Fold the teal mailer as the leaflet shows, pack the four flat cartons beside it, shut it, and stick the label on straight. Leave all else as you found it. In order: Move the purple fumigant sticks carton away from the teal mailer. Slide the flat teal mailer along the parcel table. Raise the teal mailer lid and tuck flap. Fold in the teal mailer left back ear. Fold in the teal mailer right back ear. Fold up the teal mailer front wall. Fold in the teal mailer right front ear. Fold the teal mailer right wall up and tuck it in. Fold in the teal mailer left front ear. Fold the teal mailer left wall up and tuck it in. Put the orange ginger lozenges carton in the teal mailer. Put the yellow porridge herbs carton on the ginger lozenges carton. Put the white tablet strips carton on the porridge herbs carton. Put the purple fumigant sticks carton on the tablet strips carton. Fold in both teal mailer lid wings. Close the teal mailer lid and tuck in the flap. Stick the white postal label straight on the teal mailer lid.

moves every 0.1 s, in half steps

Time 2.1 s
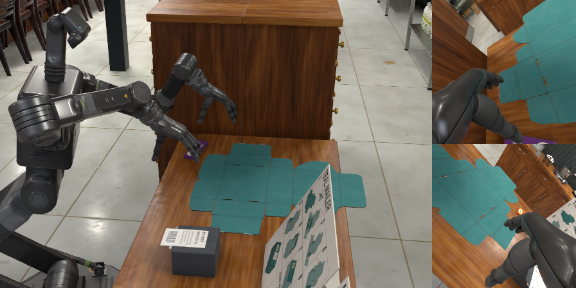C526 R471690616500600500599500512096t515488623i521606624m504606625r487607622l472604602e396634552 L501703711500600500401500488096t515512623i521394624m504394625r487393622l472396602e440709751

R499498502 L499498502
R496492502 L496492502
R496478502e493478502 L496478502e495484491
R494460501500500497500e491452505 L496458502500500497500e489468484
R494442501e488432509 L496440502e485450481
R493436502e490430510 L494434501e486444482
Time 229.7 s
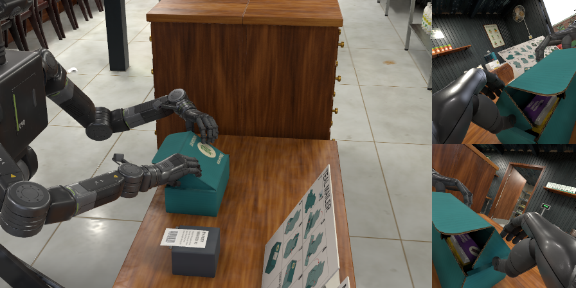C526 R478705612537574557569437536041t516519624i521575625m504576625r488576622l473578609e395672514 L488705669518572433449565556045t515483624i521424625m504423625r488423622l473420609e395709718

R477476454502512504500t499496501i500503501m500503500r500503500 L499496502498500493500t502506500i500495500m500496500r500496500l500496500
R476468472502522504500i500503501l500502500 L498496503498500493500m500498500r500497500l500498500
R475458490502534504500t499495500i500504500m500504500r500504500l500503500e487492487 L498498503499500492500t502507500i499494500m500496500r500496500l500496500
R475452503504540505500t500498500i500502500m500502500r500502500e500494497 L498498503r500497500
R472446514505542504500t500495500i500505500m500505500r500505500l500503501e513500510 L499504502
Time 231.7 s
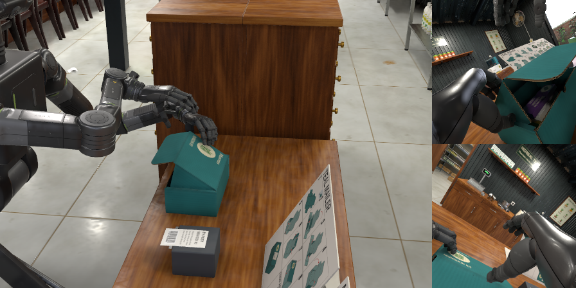C526 R475672650557582491581443486090t515494625i521599626m504599625r488599622l472599605e425653578 L488708670523570432453569555048t515481624i521416626m504420625r488424622l473422609e394710716

Rl501499501 Lt500505501
Rl500499501
Rl500499500
R497498500l500501500
Lt500505500
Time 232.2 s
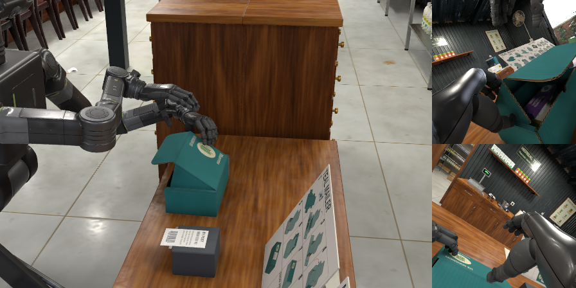C526 R475672650556582491581443486090t515494625i521599626m504600625r488599622l472599605e425653579 L488708670523570432453569555048t515482624i521416626m504421625r488424622l473422609e394710717

Rl500501500
R498498499
hold
hold
R489520501
R478542503
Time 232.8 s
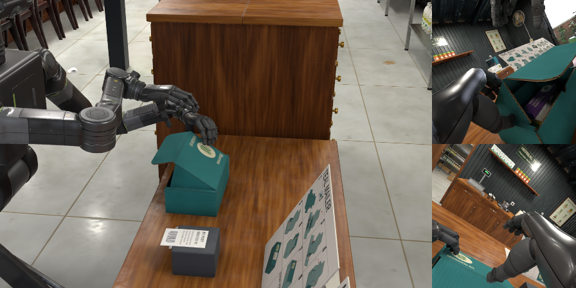C526 R474674651557582491581443486090t515494625i521599626m504600625r488599622l472599605e425653579 L488708670523570432453569555049t515482624i521416626m504421625r488424622l473422609e394710717

R469558507
R469558507
R478560506e494528511
R487562500e494530505
R500562497e490542503
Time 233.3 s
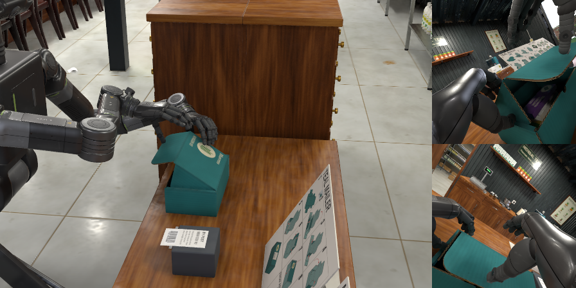C526 R469689652557582491581443486090t515494625i521599626m504600625r488599622l472599605e424661580 L488708670523570432453569555049t515482624i521416626m504421625r488424622l473422609e394710716

R511560496e486556499
R523556493e483560499
R535552491e482554497
R543548490e487540497 Lm500499500
R549540490500500500500t501500500 Lt500507501m500496500r500493500l499494500
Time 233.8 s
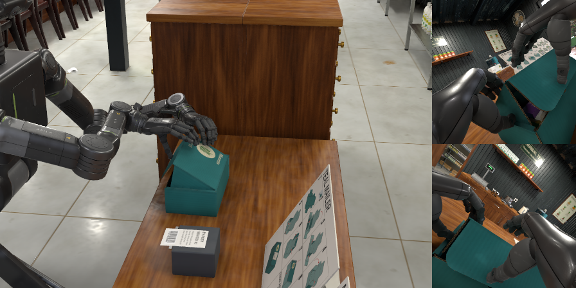C526 R475700651556582490581443486091t515493624i521599626m504600625r488599622l472599605e421673580 L488708670523570432453569555047t515482624i521418626m504421625r488424622l473422609e394710717

R549522490501500508500 Li500499500l500492500
R546506490503500515500i500498500m500497500r500498500l500498501 Lt501509501
R531502493504500521500t500506501m500499500r500495500l500496502 Lt501511500
R515510494504500521500t500511502i500497501m500498500 Lt501512500m500499500
R502516497504500521500 Lt501514500
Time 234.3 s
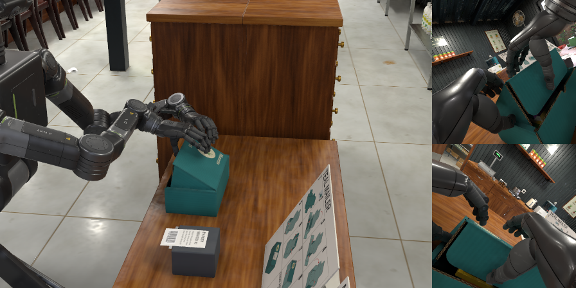C526 R483705650544590492588456485089t515494624i521597626m504598625r488595622l472596607e421673579 L488708670523570432453569555051t515483624i521417626m504417625r488417622l473414609e394710717

R500520497502500520500t500511502i500497500m500498500r500498500l500498501 Lt501515500
R498514499503500512500 Lt501516500
Lt501516500
R498502499500500500500t500506501i500499500m500499500r500498500l500499500 Lt501517500
Rm500499500 Lt501518500
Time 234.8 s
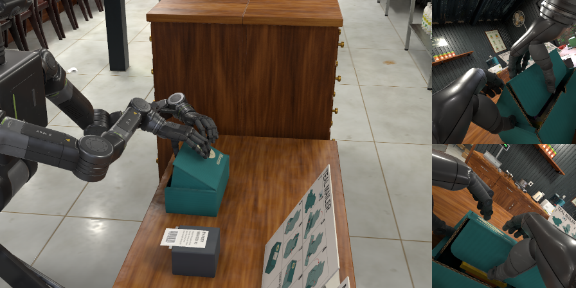C526 R483707650536593494592463484081t515499625i521594626m504596625r488593622l473593608e420674580 L488707670523570432454569555053t515485624i521417626m504417625r488417622l473414609e394710716

Rl500499500 Lt501519499
Rm500499500 Lt501519499
R501498498t501505500 Lt501518499
Lt501518499
R501500498502500507500e504486501 Lt501518499
R501504498504500521500t501505500i500499500m500499500r500499500l500499501e509472502
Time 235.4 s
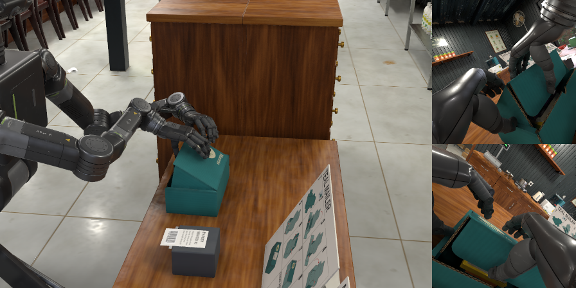C526 R483708650535593494592464485078t515501625i521593626m504595625r488592622l473593607e420673580 L488707670523570432454569555056t515488624i521417626m504417625r488417622l473414609e394710717

R498504499505500532500i500498500m500498500r500498500e513462503 Lt501519499
R489502501506500535500t500505500l500498501e513460503
R478502503505500532500t500497500i500501500m501500500r500504500l500503499e512464501
R468504505505500529500m500499500e510466500 Lt501518498
R462504506505500526500t500500499m500499500r500501500l500502499e506478502
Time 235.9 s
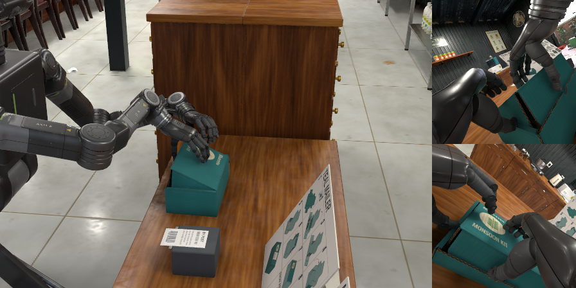C526 R479709650512599498598488483084t515499625i521597625m504599625r488594622l473594607e423665580 L488707670523570432454569555057t516488624i521417626m504417625r488417622l473414609e394710717

R458504505504500524500t500509500i500494500m500496500r499500500l500501500e503488500 Lt500517498
R457506507504500521500t500510501i500494501m500495501e500494500 Lt500516498
R458510505502500520500t500509501i500494501m500494501r500499500e503490500
R458512505502500517500t500508500i500494500m500493500l500499501e503490500 Lt500515498
R458516505502500517500t500507499i500494500m500493500 Lt501514499
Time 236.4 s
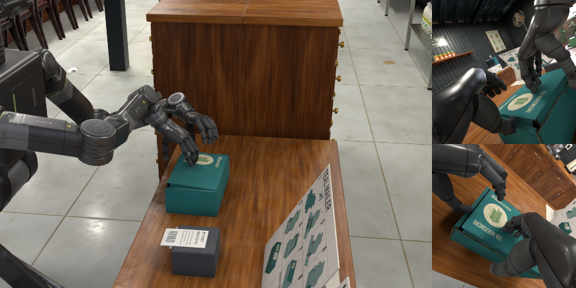C526 R470711652496600500598504483068t515510625i521591626m504596625r487594622l473594607e424662579 L488707670523570432453569555056t515488623i521417626m504417625r488417622l473414609e394710717

R466514504502500514500t500507499i500495500m500494500r500499500 Lt501513499
Rt500489499i500503499m500498500
R493502499t500487500i500505499
Ri500506499
Ri500502500
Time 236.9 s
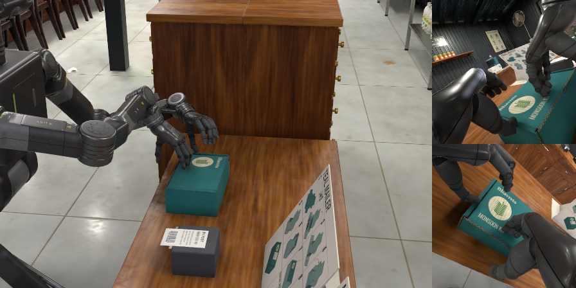C526 R465713653490600501598510483074t515503625i521592625m504592625r487593622l473594607e424663579 L488707670523570432453569555057t516488622i521417626m504417625r488417622l473414609e394710717

R497494498m500500501 L496504499
R490476497 L497486500
R482456491501500498500t500502500i500497501m500498501r500498500l500498501e507470488 L498468503502502501500t500510501i500501500m500501500l500501500
R476452472499498489500t500505500i500496500e509466466 L499458504506506499500t499501502
R473464446496498476500t500501500i500497500m500498500l500496501e507474442 L501458506514510498500t499495502i500502500m500502500r500502500l500502500
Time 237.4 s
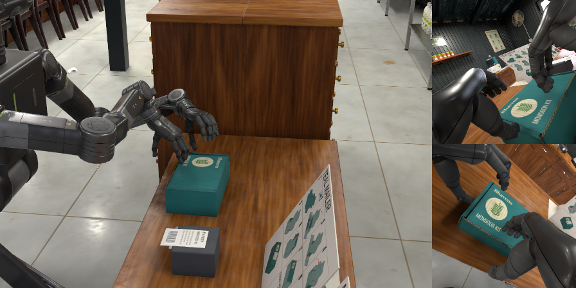C526 R463707651492600501598508483072t515504625i521590626m504590626r488591622l473593608e425659577 L488703671522571433454568557065t516498623i521417626m504417625r488417622l473415609e396709718

R473482424496500466500t500504500m500499499r500497500l500497501e502490426 L500470503521516499500t499494501m500502500
R473490414495500461500t500515500i500493500m500495499r500495500l500496501e497496422 L503476502527522498500t500495501i500503500m500503500r500503500l499503500
R474496409493500459500t500504500i500496500r500496500e493496421 L503482502528526499500t500495500
R474498409492500461500t500507500i500494500r500494500l500496500e490496424 L504484505530526498500t500495500i500504500m500503500r500503500l500503500
R474498406492500461500t500497499i500498500r500498500l500498500e488494425 L504484505531526499500t500495500
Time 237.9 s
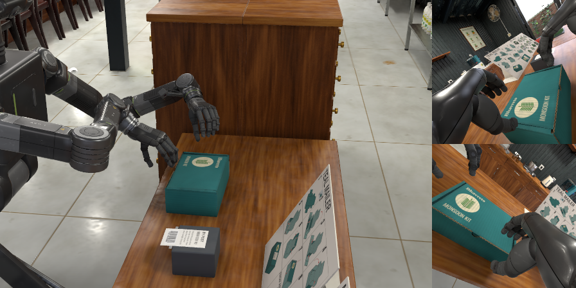C526 R458704632523597496596477484057t515512625i521584625m504585625r488586622l473587609e424657558 L489699672512583446466555576053t515489624i521421626m504421625r488420622l472419609e406699722

R474498406492500461500t500504499i500497500m500499500r500495500l500496500e485496428 L504484505531524499500t500495500i500503500m500503500r500504500l500503500
R476498408493500459500t501515498i500492500m500495500e482498432 L503484502531524499500t500495500
R477500406493500459500t500502500i500496500r500495500l500495500e479500433 L502486501531524499500t500496500i500504500r500503500l500503500
R478502402494498462500m500495500e472500428 L502486501531526499500t501485498i500510498m500505499
R480506398494498465500t499499501i500498500m500499500r500496500l499497500e468498424 L500486503528524499500t500499500i500502500m500501500
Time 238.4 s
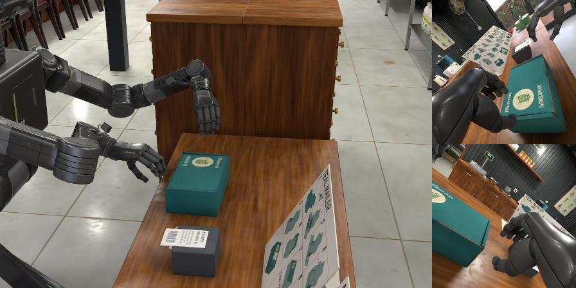C526 R454704610553585492584447487046t515518624i521578625m504580625r488580622l473581609e419657541 L490697674504594466484534593040t516481624i521427625m504424625r488424622l473422609e417688722

R483510391496498466500t500508500i500495500m500499500e460498418 L502488501518516499500t500489498i500505499m500504499
R486514391496498466500t500502500i500497500m500496500r500496500l500497500e442520405 Lt499505501i500496501m500500501
R488516385496498469500e415544391 Li500497500
R488518385496498469500t500498500i500499500m500495500r500496500l500496500e393554384
R491516384496498469500t500501500m500501500e378548390
